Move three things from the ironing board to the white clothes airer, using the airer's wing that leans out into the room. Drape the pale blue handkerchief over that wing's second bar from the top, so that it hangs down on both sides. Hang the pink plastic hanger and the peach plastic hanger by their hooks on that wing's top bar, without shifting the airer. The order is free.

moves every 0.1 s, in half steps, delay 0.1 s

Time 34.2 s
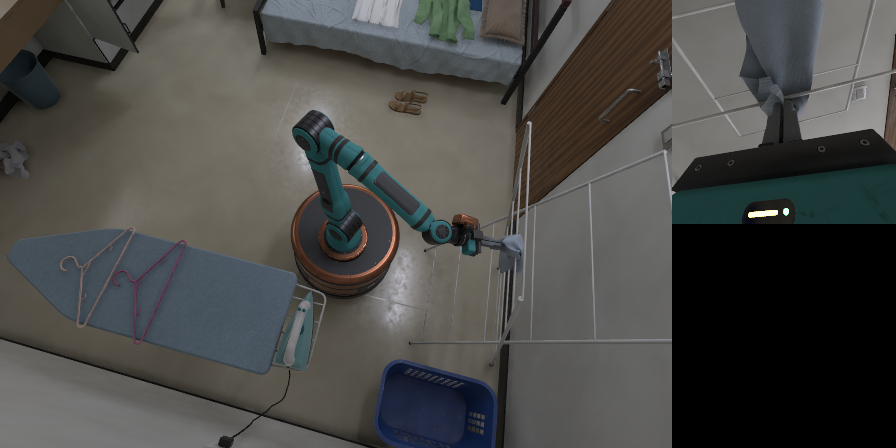C566 R648792360598517489511500599002

R511572498
R514572498
R517570498
R516568499
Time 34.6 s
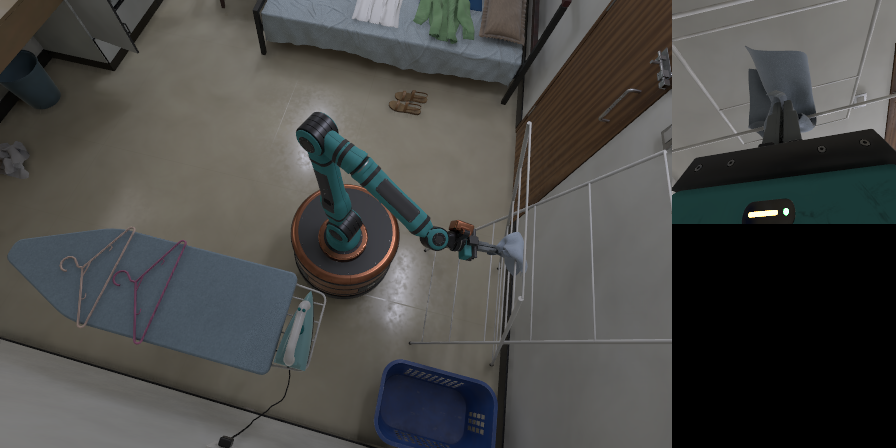C566 R650805360598517489511500599002

R513558499
R508542500
hold
hold
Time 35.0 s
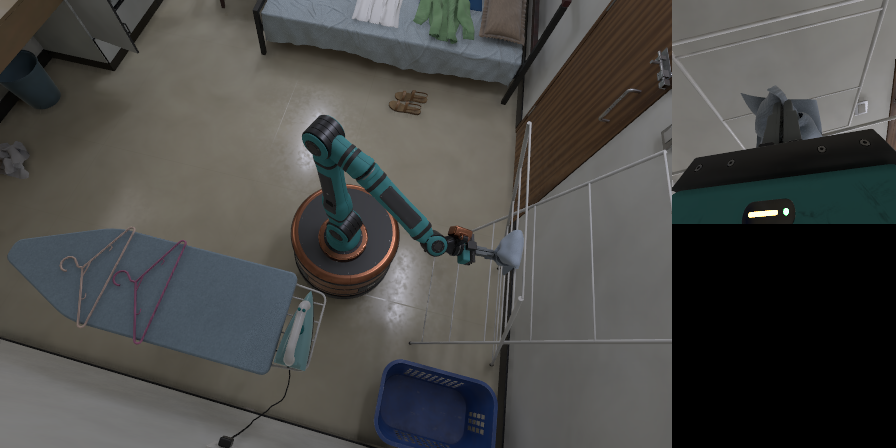C566 R652814359598517489511500599002

hold
hold
hold
hold
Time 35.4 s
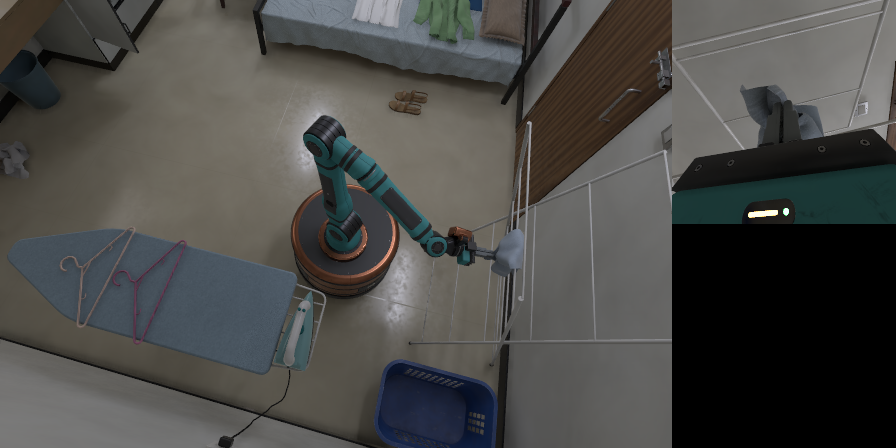C566 R652815359598517489511500599002

hold
hold
hold
hold
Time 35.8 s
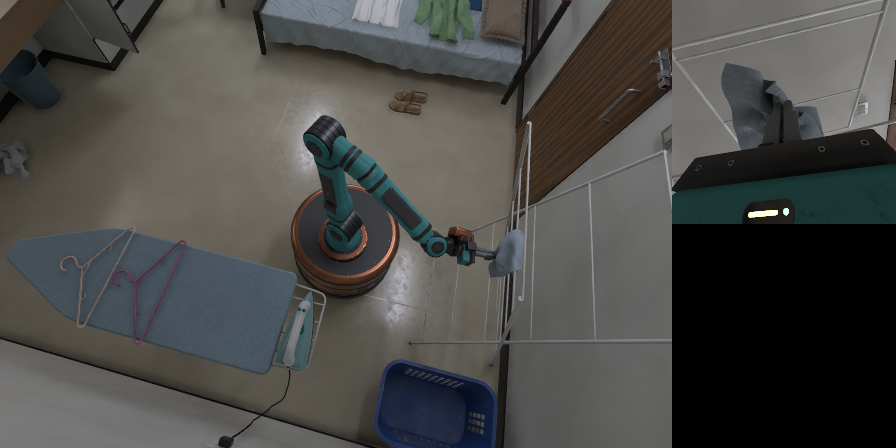C566 R652815359598517489511500599002

hold
hold
hold
hold
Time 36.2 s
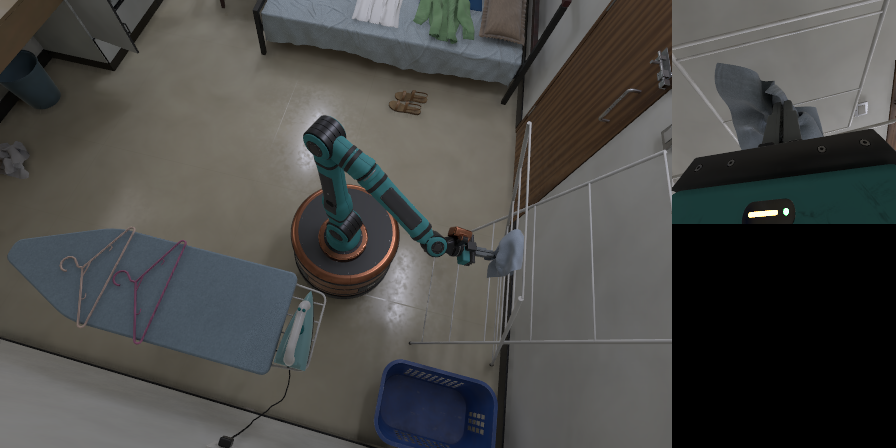C566 R652815359598517489511500599002

hold
hold
hold
hold
